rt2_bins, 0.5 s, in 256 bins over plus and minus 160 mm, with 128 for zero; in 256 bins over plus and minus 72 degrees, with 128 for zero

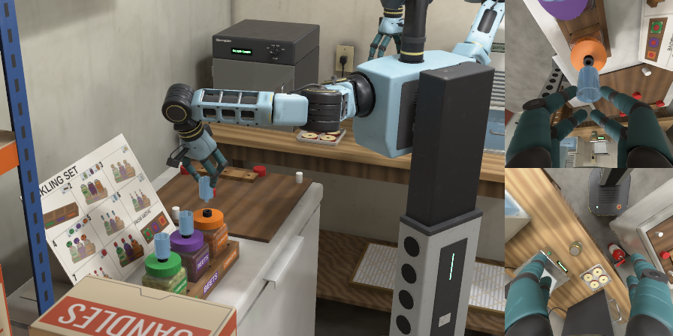R 347 -218 358, 0 0 -100, 0 100 0, 112, tips 19 -66 131, 19 66 131, -19 66 131, -19 -66 131. L 94 602 243, 11 -40 -91, 96 27 0, 28, tips 19 22 130, 19 -22 131, -19 -10 127, -19 10 127. Base. Camera -1202 1355 905, 76 -51 -40, -56 -83 0

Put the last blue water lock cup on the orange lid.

0 128 128 128 128 128 128 0 128 128 128 128 128 128 128 128 128 128 128 128 129 127 105 129 128 128 226 128 128 128 128 128 128 128 128 128 128 128 128 128 128 128
